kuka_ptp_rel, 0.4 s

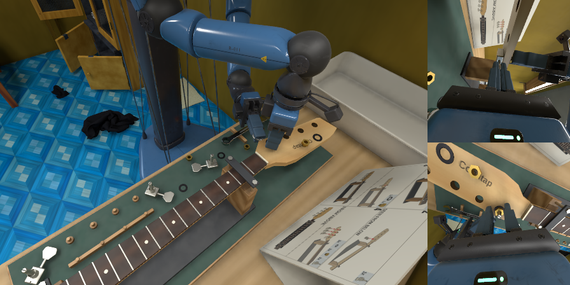R joints -16 19 82 0 -101 166, 533 -86 163, 0 0 -100, 50 -87 0, 26. L joints -39 -1 58 14 33 -101, 486 -76 124, 85 -52 -1, 1 0 100, 4. Torso joints 830. Base. Camera 697 -456 605, -44 44 -78, 66 75 6

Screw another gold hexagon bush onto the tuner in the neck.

R: PTP_REL {A1 0.11, A2 -0.66, A3 1.20, A4 0.01, A5 -0.53, A6 -45.48}
L: GRIP(0.0)
